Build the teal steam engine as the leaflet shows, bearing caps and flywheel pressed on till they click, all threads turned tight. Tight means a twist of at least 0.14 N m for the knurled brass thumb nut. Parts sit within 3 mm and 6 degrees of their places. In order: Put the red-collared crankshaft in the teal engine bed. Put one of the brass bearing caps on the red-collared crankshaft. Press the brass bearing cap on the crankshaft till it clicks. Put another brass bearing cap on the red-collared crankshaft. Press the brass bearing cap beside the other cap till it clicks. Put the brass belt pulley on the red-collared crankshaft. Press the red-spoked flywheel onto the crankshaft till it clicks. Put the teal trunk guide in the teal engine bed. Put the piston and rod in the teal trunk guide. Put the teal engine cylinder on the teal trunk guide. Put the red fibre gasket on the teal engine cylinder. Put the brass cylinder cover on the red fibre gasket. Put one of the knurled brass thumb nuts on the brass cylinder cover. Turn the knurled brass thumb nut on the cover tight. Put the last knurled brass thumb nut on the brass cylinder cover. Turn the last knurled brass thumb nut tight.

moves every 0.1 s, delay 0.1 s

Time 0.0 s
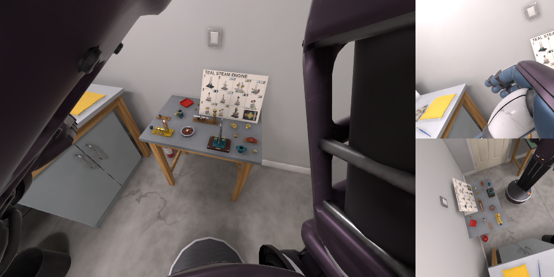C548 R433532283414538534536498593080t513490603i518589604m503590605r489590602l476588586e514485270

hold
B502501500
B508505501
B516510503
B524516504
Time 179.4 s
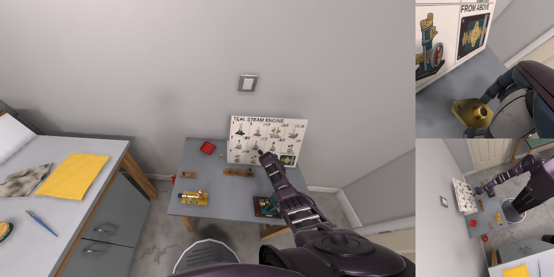C548 R595681345503600501599497515021t513515604i513561605m505537553r492534548l482534543e567615277

R496486490500482500500
R495485488500480500500
R494485489500480500500
R495485489500480501500r500501499
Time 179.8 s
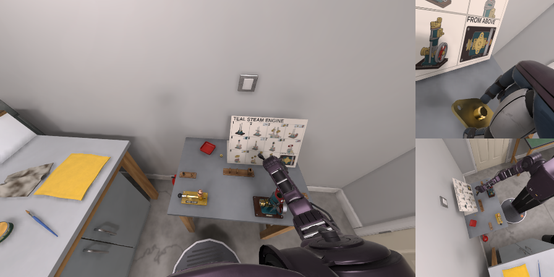C548 R593675341503600501592497538021t513515604i513561605m505537552r491535547l482535543e575616266

R495485490500480501500
R495484489500480500500
R495484490500481500500e526484481
R495485490500480500500
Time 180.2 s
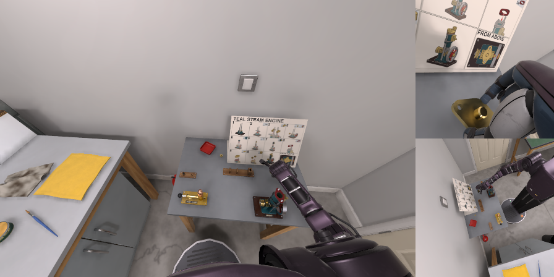C548 R591669337502600502578497563021t513515604i513561605m505537552r491536547l482535542e584613256

R495485490500480500500
R495485489500480501500
R495485490500480501500
R495485490500481500500
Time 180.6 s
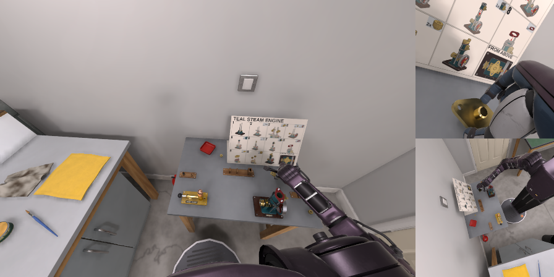C548 R590663333501600503558497582021t513515604i513561605m505537552r491536547l482535542e594605250

R495485490500480500500
R495484490500480500500
R495484490500480501500
R495485490500481501500e520463500
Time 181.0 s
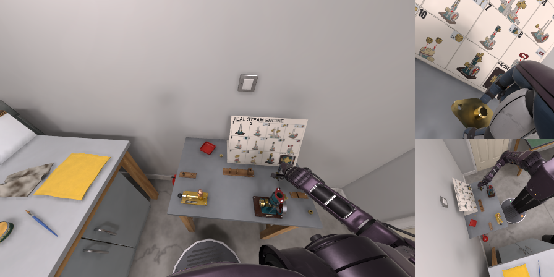C548 R588657329501600503533497595021t513515604i513561605m505537552r491536547l482535542e603594246

R495485490500481500500e519460503
R495485490500480500500e517459505
R495485490500480500500
R495485490499480500500
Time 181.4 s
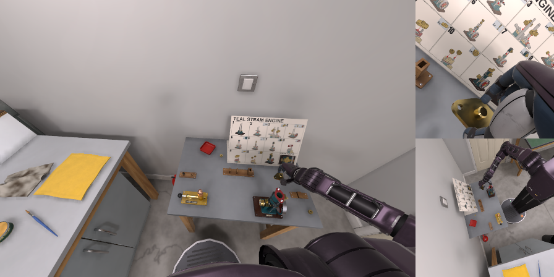C548 R586651325499600503506497600021t513515604i513561605m505537552r491536547l482535542e611579246

R494485489499480500500
R493485490500480500500
R494486490500480500500
R495486490500480500500
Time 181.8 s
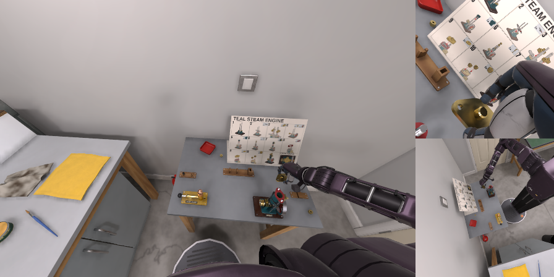C548 R584645321499600503477497597021t513515604i513561605m505537552r491536547l482535542e614564248

R496485490500481500500
R495485490500480500500
R494486489500480500500e499507483
R493488488499480500500e497514484
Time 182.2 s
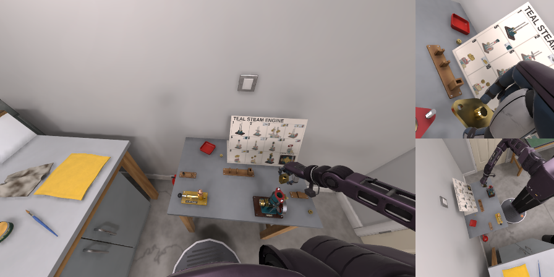C548 R583640317498600503452497588021t513515604i513561605m505537552r491536547l482535542e615564242

R492490487500479500500e495520484
R491494486500479500500e494522486
R491498484500480500500e493523488
R492499484499480500500e492524490
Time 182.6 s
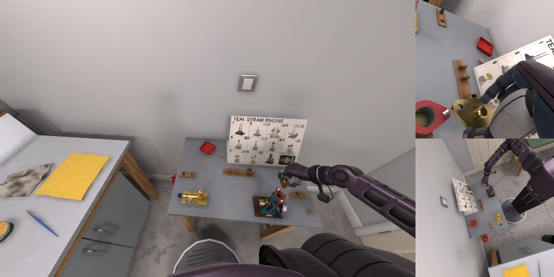C548 R580636311497600502429497571021t513515604i513561605m505537552r491536547l482535542e613571235

R492499484499480500500e492522492
R491499484500480500500
R491501484500481500500
R493508487500484500500
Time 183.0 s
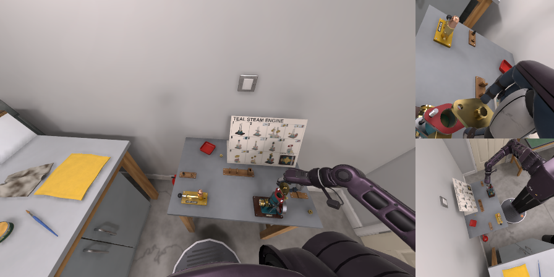C548 R577636305497600501413497548021t513515604i513561605m505537552r491536547l482535542e610579232

R495514491499488500500
R497511496
hold
R499500500500500500500
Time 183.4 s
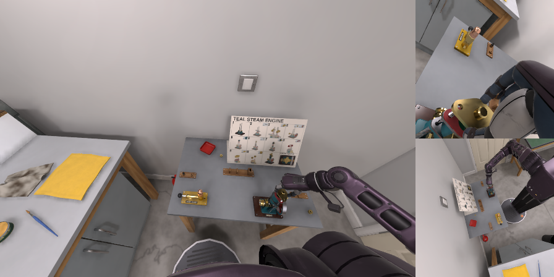C548 R575641301497600500407497536021t513515604i513561605m505537552r491536547l482535542e610580233

hold
hold
R499502501
R499505502499500500500
R499506502
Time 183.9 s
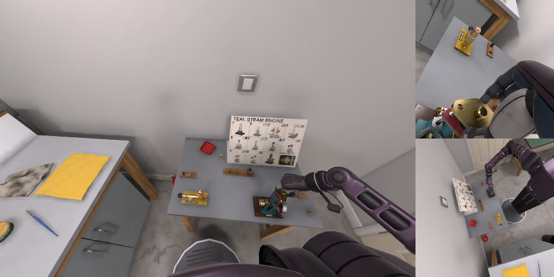C548 R575641301496600500407497536021t513515604i513561605m505537552r491536547l482535542e610580233

R499505502
R499504501
R499503500
hold
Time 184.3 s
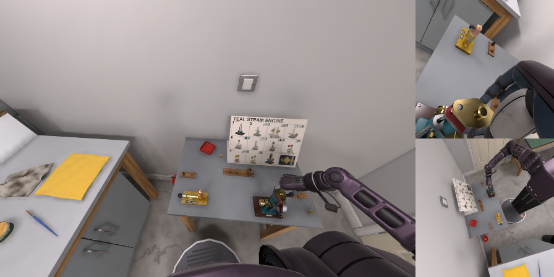C548 R575643302496600499407497536021t513515604i513561605m505537552r491536547l482535542e610580235

hold
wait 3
R498500500
hold
hold
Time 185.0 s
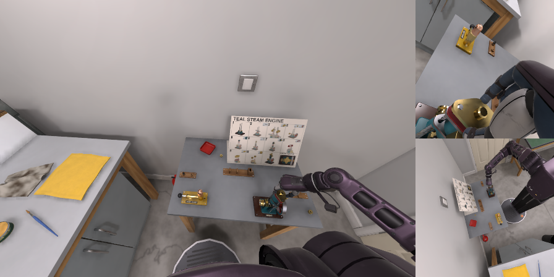C548 R575644302496600499407497536021t513515604i513561605m505537552r491536547l482535542e610581234

hold
R499502501
R499505501
R499507500
R499506500
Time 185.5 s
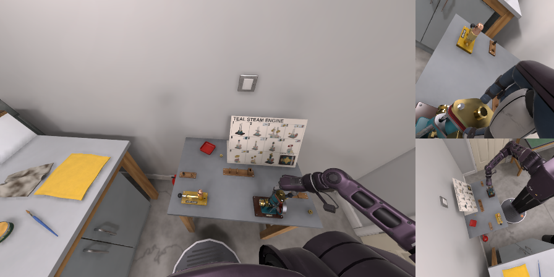C548 R575645302496600499407497535021t513515604i513561605m505537552r491536547l482535542e610581235

hold
hold
R498500500
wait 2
Rt500507499i501492499
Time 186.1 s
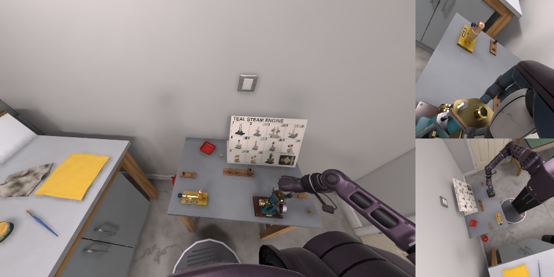C548 R575647302496600499407497535022t513514604i513562606m505537552r491536547l482535542e609582235

Rt500501500i500501500
Rt500498500i500502500
Rt500496500i500504500
Rt500493500i500508500m500499502r500500501l500500501
Ri500507500m500499506r500498505l500499502
Rt500498500i500504500m500499507r500499504l500498505
R499500500m500499506r500498504l500499503
